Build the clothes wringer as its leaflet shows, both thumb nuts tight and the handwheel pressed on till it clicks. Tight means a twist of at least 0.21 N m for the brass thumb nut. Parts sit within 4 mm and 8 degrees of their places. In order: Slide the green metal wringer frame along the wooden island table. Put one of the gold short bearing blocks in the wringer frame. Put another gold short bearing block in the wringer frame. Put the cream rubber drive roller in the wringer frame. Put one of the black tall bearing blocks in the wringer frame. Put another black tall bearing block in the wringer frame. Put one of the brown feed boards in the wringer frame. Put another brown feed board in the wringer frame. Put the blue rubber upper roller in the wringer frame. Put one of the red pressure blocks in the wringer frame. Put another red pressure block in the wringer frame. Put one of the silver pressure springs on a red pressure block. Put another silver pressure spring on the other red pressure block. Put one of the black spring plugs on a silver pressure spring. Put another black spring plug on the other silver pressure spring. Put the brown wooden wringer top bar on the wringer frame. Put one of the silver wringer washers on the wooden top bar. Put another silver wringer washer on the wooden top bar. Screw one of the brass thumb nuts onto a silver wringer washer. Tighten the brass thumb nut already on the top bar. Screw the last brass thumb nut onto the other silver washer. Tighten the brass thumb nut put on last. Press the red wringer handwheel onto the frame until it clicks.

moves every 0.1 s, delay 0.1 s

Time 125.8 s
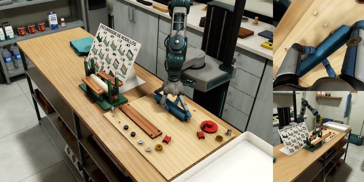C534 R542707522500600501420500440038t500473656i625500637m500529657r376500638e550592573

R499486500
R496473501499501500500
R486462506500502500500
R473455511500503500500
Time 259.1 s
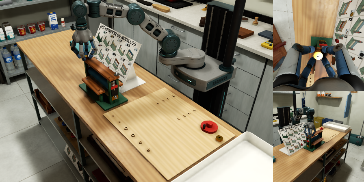C534 R425666582500600500600500497038t500471658i528500658m500528658r471500658e494613599

hold
R499500500500503500500t500506500i494500500m500495500r505500500
R500500500500505499500
R500500500500509500500t500506500i494500500m500495500r505500500
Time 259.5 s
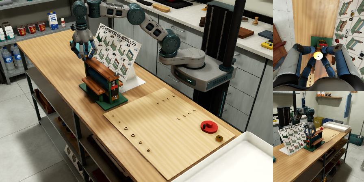C534 R425666582500600500600500495033t500474658i526500658m500526658r474500658e495613598

R500500500500513500500t500506500i494500500m500495500r505500500
R500500500500521500500t500501500i494500500m500495500r505500500
R500500500500531500500i497500500m500495500r501500500
R501500500500544500500t500505498i495500498m500496498r505500498
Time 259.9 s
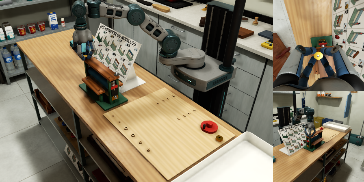C534 R425666582500600500595500470025t500477658i521500659m500522658r477500658e494613597

R500501500500554500500t500510496i489500494m500490495r511500495
R500501500500559500500t500513494i483500491m500484491r518500491
R500500500501560500500t500513494i482500490m500483491r518500491
R500500500501560499500
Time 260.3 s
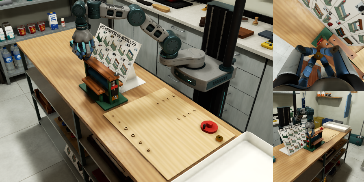C534 R425666582500600499545500411022t500479658i520500658m500520657r478500658e495613595

R500500500500561499500e500504495
R500500500500561500500i483500491
R500500500500561500500e500503493
R500500501500561499500
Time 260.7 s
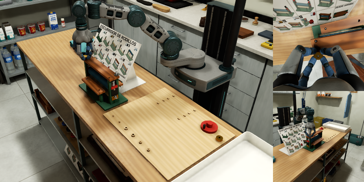C534 R425666582500600500459499409022t500479657i520500657m500520657r478500658e495614594

R500500501500561499500e499505496
R501500501500560500500e500504494
R501500501500561500500
R501500501500561500500e499505496
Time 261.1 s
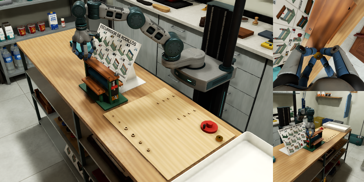C534 R425666582500600500403499475022t500480657i520500657m500521657r478500658e495615591

R501500501500561499500
R501500501500561499500
R501500501500560500500
R501499501500560500500e500505496
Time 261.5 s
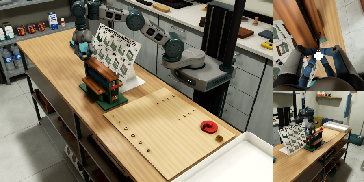C534 R425666582500600500420500560022t500479657i520500658m500521657r479500657e495617590

R501499501500561500500
R502500501500561500500
R502500501500561500500
R502500500500561500500
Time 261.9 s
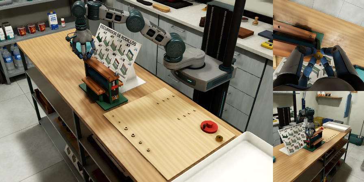C534 R425667582499600500497500600022t500479657i520500658m500520657r479500657e495619589

R501500500500561499500
R501499500500561499500e498508499
R501500500500556500500
R502500500500535500500
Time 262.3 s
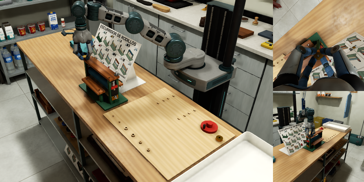C534 R425667582500600500576500565022t500479657i520500657m500520657r479500657e494621589

R501499500500513500500
hold
hold
R501499500500498500500t500509497i487500494m500487494r513500494
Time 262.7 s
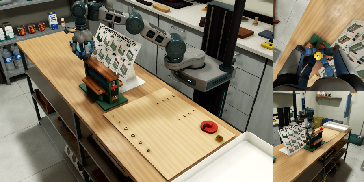C534 R425667582500600500588500547022t500479657i520500657m500520657r479500657e494621588

R501499500500496500500t500503499i495500498m500496498r504500498
R501500500500492500500t500499500i501500500m500501500r499500500
R501500500500486500500t500497500i503500500m500503500r497500500
R501500500500478500500t500495500i505500500m500505500r495500500
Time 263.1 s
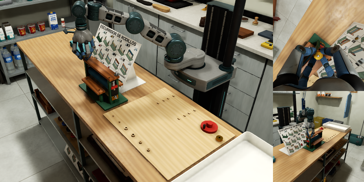C534 R425666582500600500584500555026t500477658i522500658m500522657r477500658e494621588

R501500500500469500500t500494499i508500499m500507500r493500500
R500499500500456500500i506500499m500505500r496500500e499500501
R499499500500446500500i503500500
R500500500500441500500
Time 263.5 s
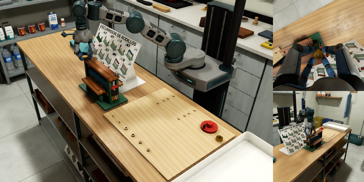C534 R425666582500600500544500590038t500471657i529500657m500528657r471500658e494620589

R500500500500440500500
R500500500500439500500t500501500
R500500500500439500500
R500500500500440500500e501497501
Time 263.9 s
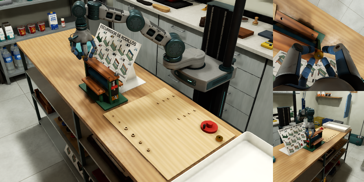C534 R425666582500600500457500590038t500471657i529500658m500528657r471500658e495618590

R500500500500440500500
R500500499500439500500
R500500501500439500500e500497503
R500500501500440500500
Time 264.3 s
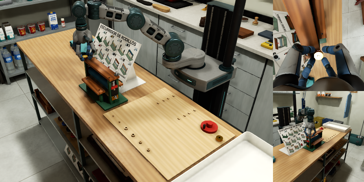C534 R425666582500600500403500523038t500472657i529500658m500528657r471500658e495616591

R500500499500440500500
R500499500500439500500e500496503
R500499501500439500500
R501500499500440500500
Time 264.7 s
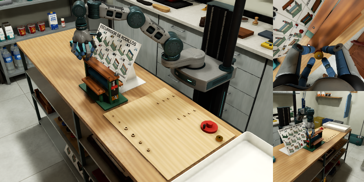C534 R425666583500600500421500438038t500472657i529500658m500528657r471500658e495615592

R500501500500440500500e500497504
R500500501500440500500
R500500499500439500500e499499504
R500499500500439500500
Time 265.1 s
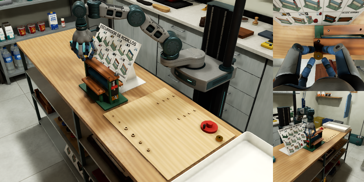C534 R425666582500600500499500400038t500472657i529500658m500528657r471500658e495613594

R500500501500440500500
R500500500500440500500e499498504
R500500500500440500500
R501500499500439500500
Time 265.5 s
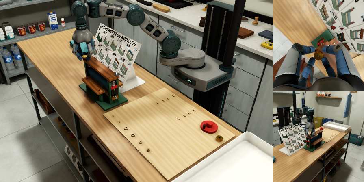C534 R425666582500600500577500437038t500472657i529500658m500528657r471500658e494613597

R500500501500444500500
R500501501499465499500
R501501499499487499500
hold
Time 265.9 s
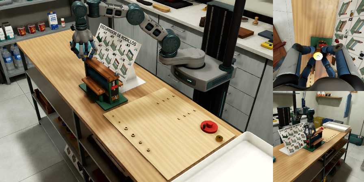C534 R425667582500600500600500497038t500472657i529500658m500528657r471500658e494613599

hold
hold
R499499500500502500500t500504500i495500500m500495500r506500500
R500499500500505500500
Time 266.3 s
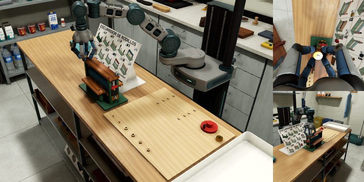C534 R425667582500600500600500497037t500472657i529500658m500528657r472500658e494613598

R500500500500509500500t500504500i494500500m500495500r506500500
R500500500500513500500t500504500i494500500m500495500r506500500
R500500500500521500500t500504500i494500500m500495500r501500500
R500500501500531500500t500499500i497500500m500495500
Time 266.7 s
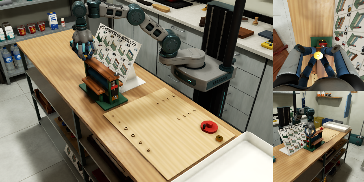C534 R425666582500600500598500481026t500477658i522500658m500522657r478500658e494613598

R500500500500544500500t500501499i497500498m500498499r504500498
R500501499500554500500t500506497i492500496m500493496r512500495
R500501500500559500500t500510496i486500493m500487493r518500492
R500500500501560500500t500511495i482500491m500483491r520500490
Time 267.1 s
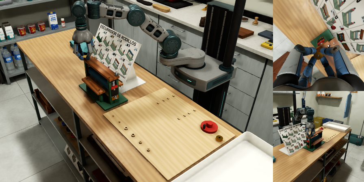C534 R425667582500600499564499423024t500478657i521500658m500521657r478500658e495613595

R500500500501561500500r519500491
R500500501501561500500
R500499501500561500500t500510496e500503494
R501499501500560499500
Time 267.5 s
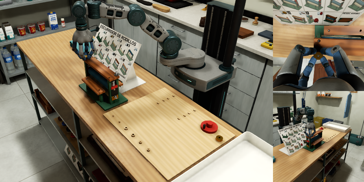C534 R425667582500600500480500402023t500479656i520500657m500520657r479500658e495613595

R501500501500561499500e499505495
R501500501500561500500e500503495
R501500501500561500500
R501500501500560499500e499505497
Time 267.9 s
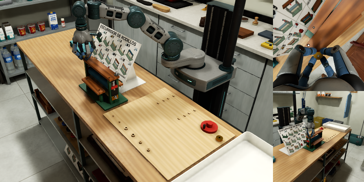C534 R425667582499600500411499455023t500479657i520500657m500520657r479500658e495615592

R501500501500560499500
R501500501500561499500e499505496
R501500501500561500500
R502500500500561500500e500505495
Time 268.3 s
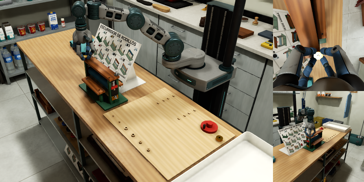C534 R425667582500600500409500541023t500479657i520500657m500520657r479500658e495616591

R502500500500560500500
R502500500500560500500
R501500500500560500500
R501500500500561499500
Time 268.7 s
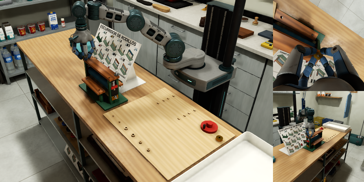C534 R425667582499600500475500597023t500479657i520500657m500520657r479500658e495618590

R501500500500561499500
R501500500500560500500e500505497
R501500500500560501500
R501500500500557500500
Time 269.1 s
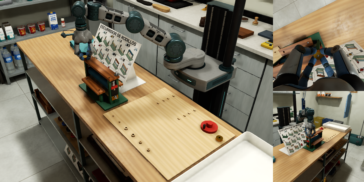C534 R425667582500600500560500580023t500479657i520500657m500520657r479500658e494620589

R501499500500536500500
R501499500500513500500
hold
hold
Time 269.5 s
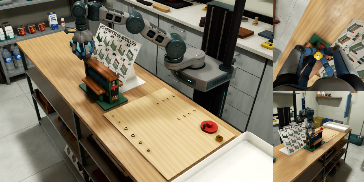C534 R425667582500600500588500547023t500479657i520500657m500520657r479500658e494621588

R501499500500498500500t500507497i487500494m499488494r514500493
R501500500500496500500t500502499i496500498m500496498r505500498
R501500500500491500500t500499500i501500500m500501500r499500500
R501499499500486500500t500497500i503500500m500503500r497500500
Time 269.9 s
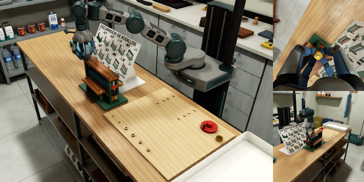C534 R425667582500600500586500550024t500478657i521500658m500521657r478500658e494621588

R500500499500478500500t500495500i505500500m500505500r495500500
R500500500500469500500t500494500i507500499m500507500r493500499
R500500500500457500500t500497500m500505500r495500499
R500500500500448500500i503500500r498500500
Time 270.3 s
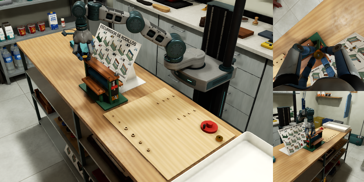C534 R425667582500600500562500579036t500472657i527500657m500526657r473500657e495620588

R500500500500445500500
R500500501500444500500
R500499500500443500500
R500499500500443500500
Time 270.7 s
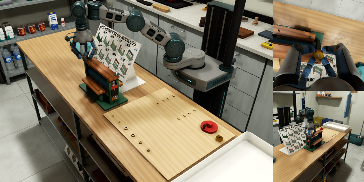C534 R425667582500600500485500599037t500472657i529500657m500528657r472500658e495618589

R500500500500443500500e500499501
R500500500500444500500
R500500499500444500500
R500500501500443500500
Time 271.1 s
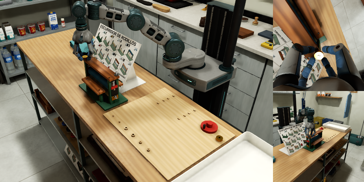C534 R425667582500600500416500555037t500472657i529500658m500528657r472500658e495617590

R500500501500443500500e501496502
R500500500500444500500
R500500498500444500500
R500500500500443500500e500498504
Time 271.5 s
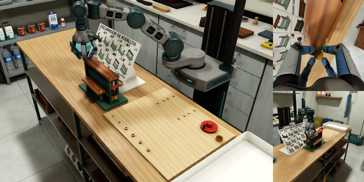C534 R425667582500600500403500474037t500472657i529500658m500528657r472500658e495615592

R500500501500443500500
R501500499500444500500e500498503
R500499501500444500500
R500499501500444500500e499498504
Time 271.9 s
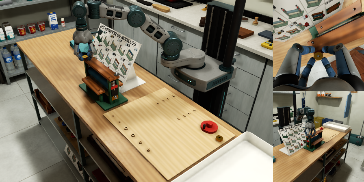C534 R425667582500600500455500411037t500472657i529500658m500528657r472500658e495614594

R500500500500443500500
R500501498500443500500e499498504
R500500501500444499500
R500500501500444499500
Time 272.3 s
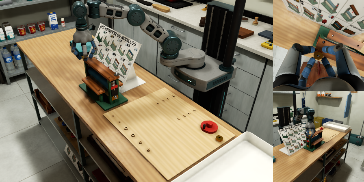C534 R425667582500600500536500407037t500472657i529500658m500528657r472500658e495613596

R500500500499444500500
R500500500499447500500
R501500500499467500500
R500500500499488500500
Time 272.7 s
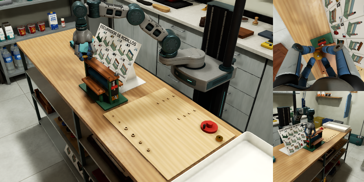C534 R425667582500600500591500459037t500472657i529500658m500528657r472500658e494613599

hold
hold
hold
R500500500500502500500t500504500i495500500m500496500r506500500
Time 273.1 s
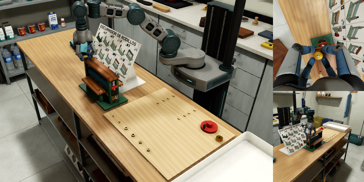C534 R425667582500600500593500463037t500472657i529500658m500528657r472500658e495613598

R500500500500505500500
R500500500500509500500t500504501i495500500r506500500
R500500500500513500500t500504501i495500500m500496501r506500500
R500500500500521500500t500505500i495500500m500496500r501500499
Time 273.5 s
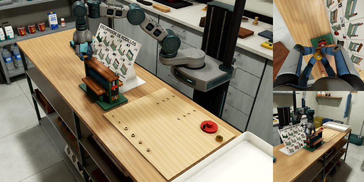C534 R425667582500600500589500454030t500476658i524500658m500524657r477500658e495613598

R500500501500531500500t500501499i499500500m500495500r500500499
R500500501500543500500t500503498i497500499m500498499r504500498
R501500500500553500500t500508496i490500495m500490495r514500494
R501500500500557500500t500514494i481500491m500482491r522500490
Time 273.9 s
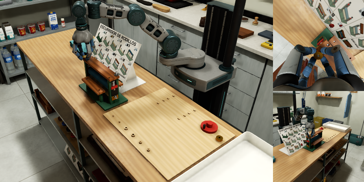C534 R425667582500600499554500416027t500477658i523500658m500523658r477500658e495613596

R501500500501558499500t500517492i476500487m500476487r526500487
R501500500501558499500i477500488m500477488
R501500500501558500500e501502496
R501499500500558500500t500515493
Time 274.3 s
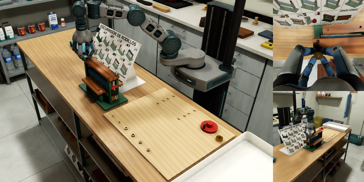C534 R425667582500600500472500404024t500479657i521500657m500521657r478500658e495613595

R501500500500559500500
R500500501500559499500
R500499500500558499500e498505497
R501499500500558500500
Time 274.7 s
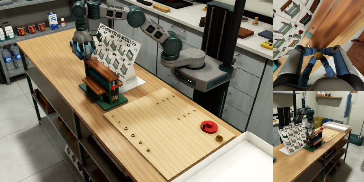C534 R425667582500600500409500459024t500479657i521500657m500521657r479500658e495614593

R501500500500558500500e501504494
R501500501500558500500e499507494
R501499500500559499500
R501499500500559500500
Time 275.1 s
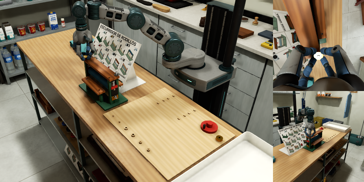C534 R425667582500600500410500543024t500479657i521500657m500521657r479500658e495616591

R501500501500556500500
R501499501500544500500e499504497
R501499501500531500500
R501500500500525500500
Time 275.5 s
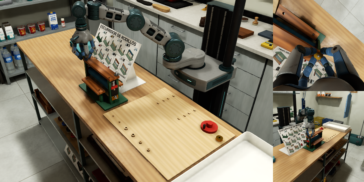C534 R425667582500600500461500592024t500479657i521500657m500521657r479500658e495617590

R501500500500524500500
R501500501500524500500
R501500501500522500500
R501500501500514500500i477501487m499477487r524501487
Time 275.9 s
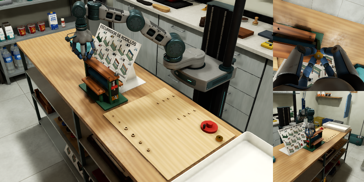C534 R425667582500600500495500600024t500479657i522500658m500522657r479500658e495618589

hold
hold
hold
R501500500500505500500t500517492i473501485m499474485r527501485
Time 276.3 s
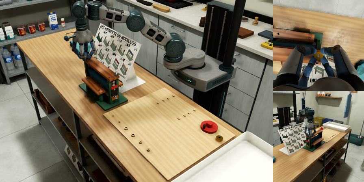C534 R425667582500600500503500600024t500479657i522500658m500521657r479500658e495618589

R501500500500509500500i473501484m499473484r528501484
R501500500500512499500i472501484m499473484r528501484
R501499501500513499500i472501484m499473484r528501485
R500499501500509500500
